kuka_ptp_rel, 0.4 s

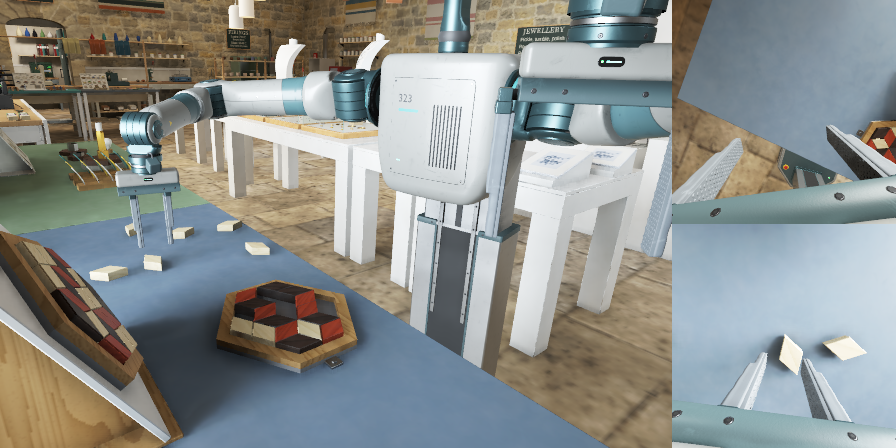R joints 77 76 -86 110 -96 83 -31, 498 -486 66, 0 0 -100, 91 -42 0, 53. L joints 107 63 -83 112 -74 108 -105, 507 379 316, 0 0 -100, 40 -92 0, 128. Torso joints 730. Base. Camera 956 476 458, -71 -62 -33, -66 75 2

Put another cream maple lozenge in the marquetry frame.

R: PTP_REL {A1 -1.04, A2 -0.81, A3 -0.19, A4 -1.37, A5 -0.74, A6 -0.88, A7 1.67}
L: PTP_REL {A1 0.02, A2 0.07, A3 0.02, A4 0.09, A5 0.03, A6 0.00, A7 0.03}
